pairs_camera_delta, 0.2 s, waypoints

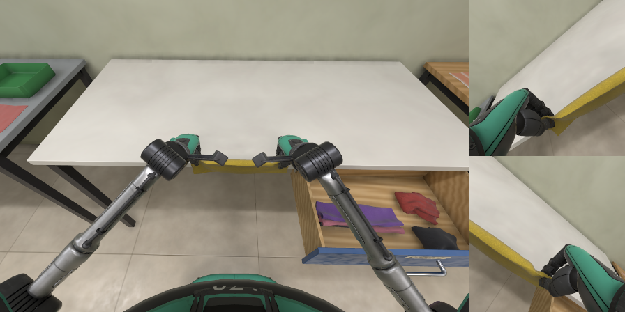R 136 18 576, 0 50 87, 0 -87 50, 0, tips 15 35 125, 21 50 126, 5 51 127, -13 47 122, -28 49 110. L -114 13 581, 0 50 87, 0 87 -50, 0, tips 16 -40 126, 22 -54 127, 3 -50 125, -13 -47 121, -28 -49 109. Base. Head 0 49. Camera 1359, 0 -61 -79

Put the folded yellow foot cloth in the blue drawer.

R: position x=+0 y=+0 z=+0 grip=-1 thumb thumb_x=+5 thumb_y=+42 thumb_z=-22 index index_x=-3 index_y=-23 index_z=-12 middle middle_x=+1 middle_y=-14 middle_z=-8 little little_x=+0 little_y=+0 little_z=+0 | L: position x=+0 y=+0 z=+0 thumb thumb_x=+4 thumb_y=-42 thumb_z=-23 index index_x=-3 index_y=+27 index_z=-13 middle middle_x=+2 middle_y=+11 middle_z=-7 ring ring_x=+0 ring_y=+0 ring_z=+0 | base forward=-6 left=-52 turn_left=+0.0
